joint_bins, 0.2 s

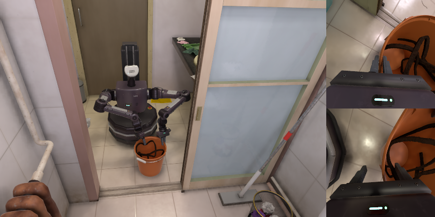R joints 105 9 -112 105 -55 4 -110, 402 79 223, 8 23 -97, 89 43 17, 82. L joints 114 64 -123 124 -64 -18 -7, 471 264 242, 39 4 -92, 42 -90 14, 11. Torso joints 30. Camera 1818 22 1556, -82 13 -56, 13 99 4

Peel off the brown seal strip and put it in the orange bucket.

126 124 127 125 127 126 130 180 128 128 128 128 128 128 128 0 128
